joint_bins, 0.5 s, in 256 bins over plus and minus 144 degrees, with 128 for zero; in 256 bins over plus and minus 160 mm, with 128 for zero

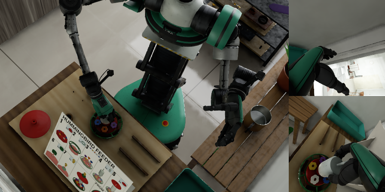R joints 90 46 -111 96 104 -35 -29, 479 -93 170, 1 -1 -100, 37 93 0, 49, tips 15 11 124, 24 75 125, 6 75 125, -10 41 57, -22 41 52. L joints 51 23 12 120 24 -88 110, 529 322 674, 83 -55 10, -55 -78 31, 96, tips 15 12 123, 21 -106 124, 4 -106 125, -13 -107 122, -28 -104 102. Torso joints 376. Base. Camera 1011 224 1628, -43 -13 -89, -47 88 10

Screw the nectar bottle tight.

128 129 128 138 84 122 192 91 128 128 128 128 128 128 128 128 128 128 128 128 128 128 128 128 128 128 128 128 128 128 255 128 128 128 128 128 128 128 128 128 128 128 128 128 128 128 128 128 128 128
